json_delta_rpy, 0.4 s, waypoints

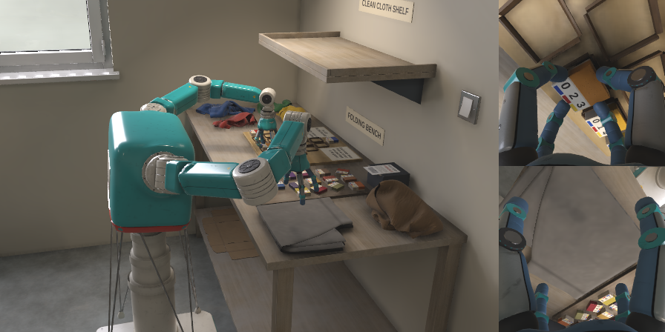R 419 -316 956, 0 1 -100, 0 100 1, 126, tips 0 -73 123, 72 0 123, 0 72 123, -72 0 123. L 559 400 840, 0 0 -100, 98 22 0, 44, tips 0 29 122, 29 0 122, 0 -28 122, -28 0 122. Base. Camera -99 -1661 1623, 25 89 -38, 96 -27 1

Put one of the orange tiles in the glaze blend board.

{"right": {"position": {"x": 0.0, "y": -0.1, "z": 0.1}}, "left": {"position": {"x": 0.1, "y": 0.1, "z": -3.2}, "grip": 0.23, "thumb": {"thumb_x": 0.0, "thumb_y": -5.3, "thumb_z": -1.6}, "index": {"index_x": -11.5, "index_y": 0.0, "index_z": -3.8}, "middle": {"middle_x": 0.0, "middle_y": 8.5, "middle_z": -2.5}, "ring": {"ring_x": 11.2, "ring_y": 0.0, "ring_z": -3.7}}}
